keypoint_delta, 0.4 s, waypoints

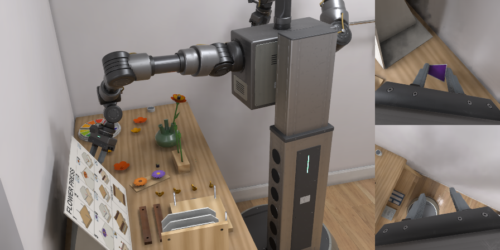R 287 598 2008, -22 92 32, 66 -10 75, 59. L -423 890 1384, -40 80 -45, -76 -1 65, 42. Base. Camera 962, -3 47 88, 100 6 0

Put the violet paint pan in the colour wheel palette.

R500500500500501501500500501 L487486550487499565434501548 B500500500
